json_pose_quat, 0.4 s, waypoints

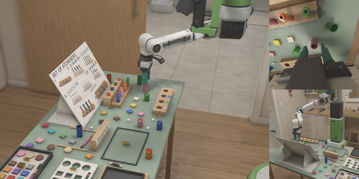R 743 -159 878, 0 0 -100, 7 -100 0, 46. Base. Camera 258 1530 1804, 27 -83 -49, -95 -32 2
{"arm": {"position": [0.743, -0.159, 0.878], "rotation": [0.001, -0.999, -0.033, 0.001], "gripper": 0.046}, "base": [0.000, 0.000, 0.000]}

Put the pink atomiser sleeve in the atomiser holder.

{"arm": {"position": [0.743, -0.158, 0.847]}}
